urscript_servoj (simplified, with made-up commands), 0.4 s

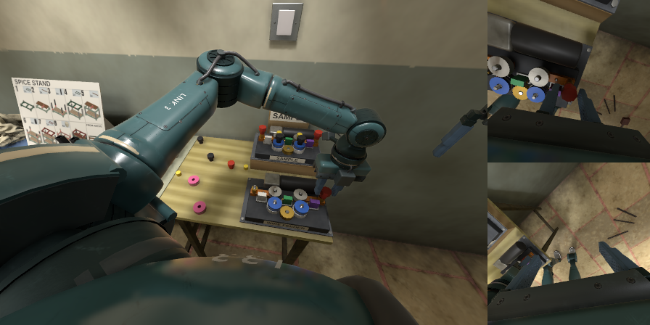R joints 105 31 -88 71 -81 104 -138, 546 -194 263, 0 0 -100, 0 -100 0, 110. L joints 101 14 -107 89 101 -76 101, 464 18 95, 0 0 -100, 49 -87 0, 36. Torso joints 347. Base. Camera 96 48 479, 59 42 -69, 58 -81 0
right: servoj([1.8376, 0.5438, -1.5278, 1.2456, -1.4105, 1.8122, -2.4154])
right: rq_move(0)
left: servoj([1.7573, 0.2509, -1.8727, 1.5469, 1.7585, -1.3263, 1.7580])
left: rq_move(172)
set_torso([0.347])
set_base([0.000, 0.000, 0.0000])

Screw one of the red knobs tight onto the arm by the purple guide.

left: servoj([1.7514, 0.2538, -1.8629, 1.5484, 1.7533, -1.3336, 1.6583])
left: rq_move(207)
